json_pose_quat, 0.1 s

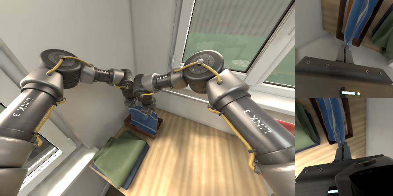R 599 5 249, 31 -15 -94, 85 -40 35, 3. L 666 131 246, 38 0 -92, -85 40 -35, 2. Base. Head 3 39. Camera 136 5 745, 78 4 -63, 5 -100 0
{"right": {"position": [0.599, 0.005, 0.249], "rotation": [0.148, 0.831, 0.528, 0.094], "gripper": 0.003}, "left": {"position": [0.666, 0.131, 0.246], "rotation": [0.161, -0.537, 0.821, -0.107], "gripper": 0.002}, "base": [0.000, 0.000, 0.000], "head": [0.051, 0.680]}

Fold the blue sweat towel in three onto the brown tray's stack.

{"right": {"position": [0.618, -0.005, 0.233], "rotation": [0.172, 0.826, 0.525, 0.110], "gripper": 0.006}, "left": {"position": [0.685, 0.122, 0.229], "rotation": [0.173, -0.537, 0.816, -0.129], "gripper": 0.004}}
